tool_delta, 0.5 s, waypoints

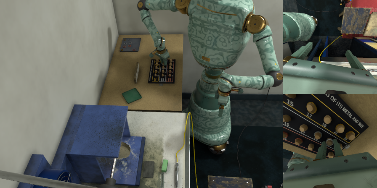R 42 1324 1582, 11 99 10, -65 0 76, 24. L 348 1219 1022, 1 100 0, -31 0 -95, 110. Base. Camera 1358, -7 72 69, 100 10 0

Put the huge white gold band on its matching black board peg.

R501500505500500500515 L500500500 B500500500
